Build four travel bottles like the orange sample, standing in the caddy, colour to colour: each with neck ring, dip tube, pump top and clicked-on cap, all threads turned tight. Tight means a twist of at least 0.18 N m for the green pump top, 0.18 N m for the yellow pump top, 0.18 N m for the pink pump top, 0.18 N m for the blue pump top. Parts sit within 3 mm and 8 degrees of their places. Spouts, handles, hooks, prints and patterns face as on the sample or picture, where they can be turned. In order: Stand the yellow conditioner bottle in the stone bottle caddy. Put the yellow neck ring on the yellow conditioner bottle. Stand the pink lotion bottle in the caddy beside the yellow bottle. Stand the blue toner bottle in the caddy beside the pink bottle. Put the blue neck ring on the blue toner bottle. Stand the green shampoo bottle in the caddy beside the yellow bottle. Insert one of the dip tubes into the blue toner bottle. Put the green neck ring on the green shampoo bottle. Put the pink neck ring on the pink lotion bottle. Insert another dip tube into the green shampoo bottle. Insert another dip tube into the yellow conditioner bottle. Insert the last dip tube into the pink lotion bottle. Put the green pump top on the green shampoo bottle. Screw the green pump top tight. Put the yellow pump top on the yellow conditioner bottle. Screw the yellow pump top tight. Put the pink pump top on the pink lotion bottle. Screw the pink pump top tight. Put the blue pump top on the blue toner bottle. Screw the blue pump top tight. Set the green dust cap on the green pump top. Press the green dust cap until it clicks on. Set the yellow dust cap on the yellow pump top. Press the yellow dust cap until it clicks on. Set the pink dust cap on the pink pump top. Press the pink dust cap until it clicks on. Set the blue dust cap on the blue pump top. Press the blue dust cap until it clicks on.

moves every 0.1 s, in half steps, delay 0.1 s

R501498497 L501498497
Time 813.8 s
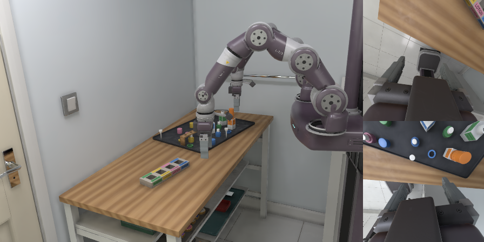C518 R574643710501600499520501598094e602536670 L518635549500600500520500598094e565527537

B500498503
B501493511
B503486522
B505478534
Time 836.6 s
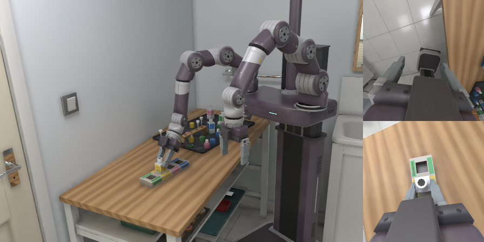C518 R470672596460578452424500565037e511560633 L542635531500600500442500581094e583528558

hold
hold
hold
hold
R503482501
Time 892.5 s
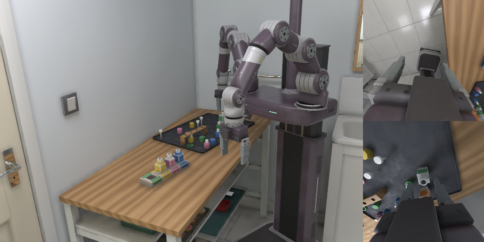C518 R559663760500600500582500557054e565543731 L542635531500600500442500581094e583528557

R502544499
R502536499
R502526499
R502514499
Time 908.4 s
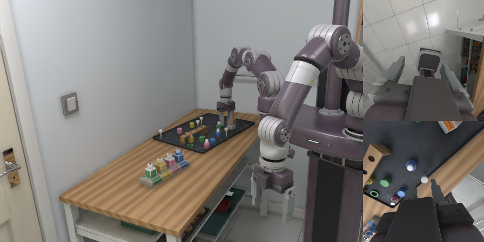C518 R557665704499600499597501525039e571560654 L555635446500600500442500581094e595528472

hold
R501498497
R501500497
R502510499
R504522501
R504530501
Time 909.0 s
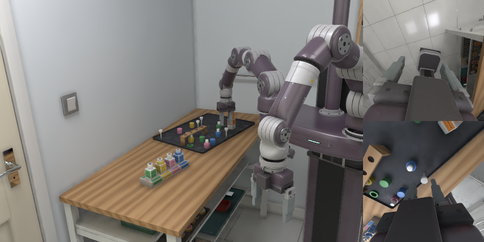C518 R557666704500600500597500525039e571561655 L555635446500600500442500581094e595528472

R504530499
R502520499
R501508497
hold
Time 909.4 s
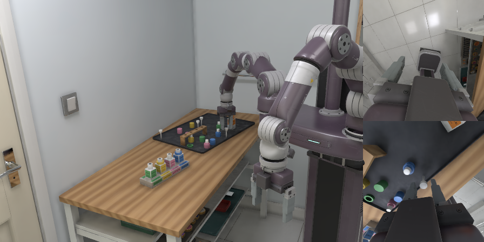C518 R558672705500600500597500525039e571567656 L555635446500600500442500581094e595528472

R502498499
hold
R502498499500500500478
hold
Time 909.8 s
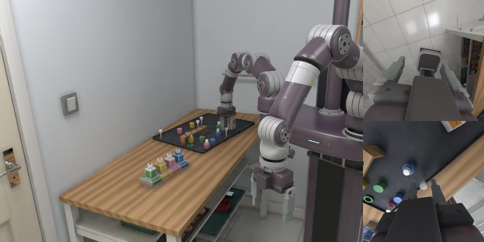C518 R558672705500600500597500525036e571567656 L555635446500600500442500581094e595528472

R501500497
R501500497500500500495
hold
hold
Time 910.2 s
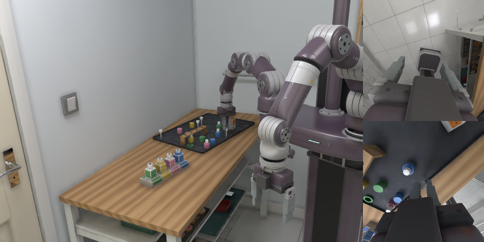C518 R558672704500600500597500525019e571567656 L555635446500600500442500581094e595528472

R499486498
R498470494
R485458480500494500500
R472454459500488500500
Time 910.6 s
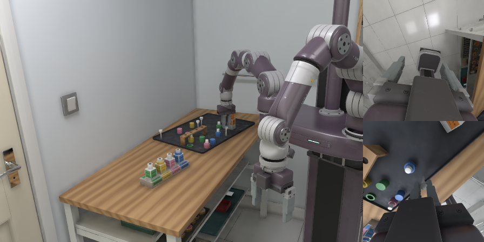C518 R557669704500600500597500526019e570564655 L555635446500600500442500581094e595528472

R452452436500480500500
R438454419500474500500
R430458409497472499500
R430462407497472499500
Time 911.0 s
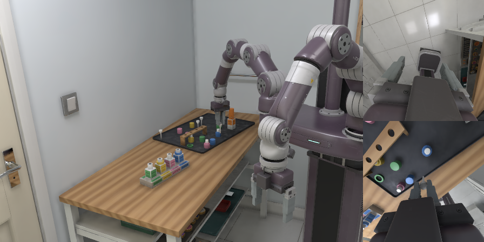C518 R546659690500600501591500540019e564551648 L555635446500600500442500581094e595528472

R430466407498470501500
R430468407498470501500
R429470405498470501500
R429472405498470501500
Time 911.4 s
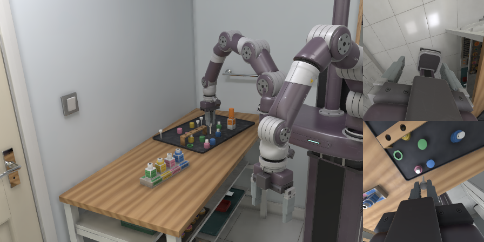C518 R531652671501600501581499559019e555540637 L555635446500600500442500581094e595528472

R429476405498470501500
R429476405498470501500
R429478405496470501500
R427480406496470501500
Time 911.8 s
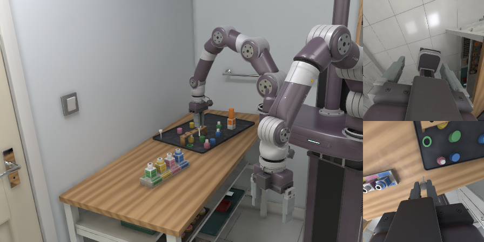C518 R513647649501600501564499577019e545533621 L555635446500600500442500581094e595528472

R426482404498470501500
R429486405498470501500
R434490414498472501500
R444496426498476501500
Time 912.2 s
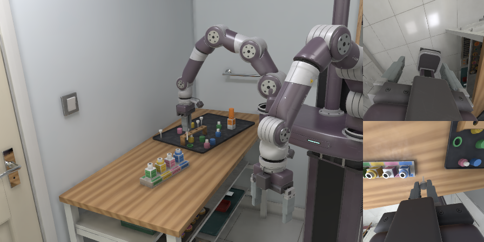C518 R500644632501600500549499587019e539532612 L555635446500600500442500581094e595528472

R455502439498480501500
R466508454498486501500
R481512473499492503500
R491512486501496502500
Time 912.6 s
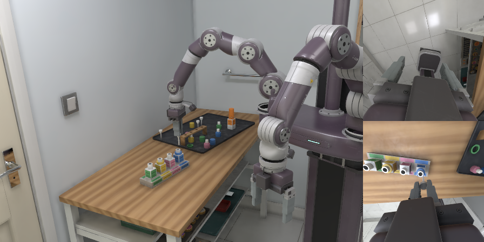C518 R490645621501600500537500593019e533534604 L555635446500600500442500581094e595528472

R498506494500498500500
hold
hold
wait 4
R506506498499500503500
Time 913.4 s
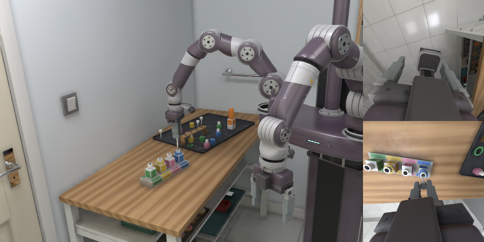C518 R490647620501600500536500593019e531535604 L555635446500600500442500581094e595528472

R506516498
R504528499
R504536499
R502538499
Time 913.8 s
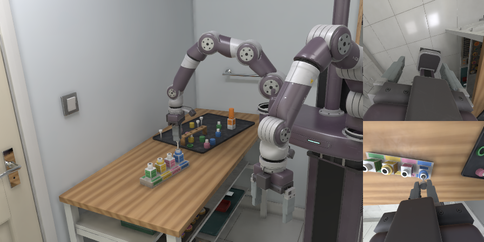C518 R490652619500600499536501593019e530538604 L555635446500600500442500581094e595528472

R502534499
R502526499
R504518499
R502514499
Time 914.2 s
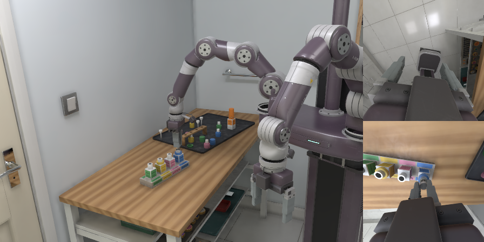C518 R490659619500600499536501593019e527543605 L555635446500600500442500581094e595528472

R502514499
R502512499
R502508499
hold
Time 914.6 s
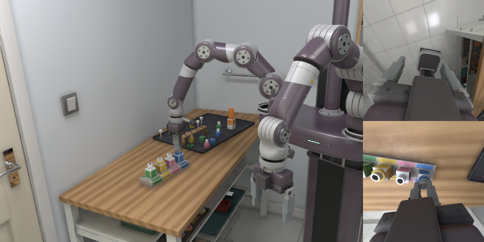C518 R490662619500600499536501593019e526546606 L555635446500600500442500581094e595528472

hold
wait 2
R504498499500500500510
hold
hold
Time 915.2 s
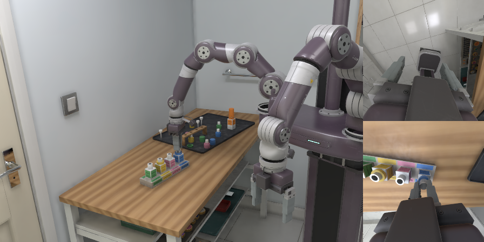C518 R490662619500600499536501593025e526546606 L555635446500600500442500581094e595528472

R503498501
hold
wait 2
R502482499
R503466503500504500500
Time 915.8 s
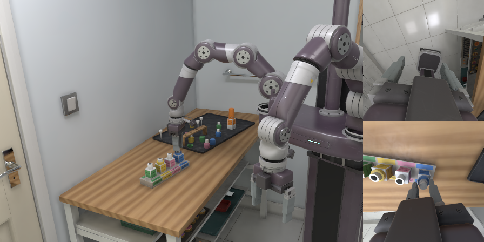C518 R490662619500600499536501593029e526546606 L555635446500600500442500581094e595528472

R511460526500520500500
R519464557500540500540
R524476591500564500540
R529488615500582500540
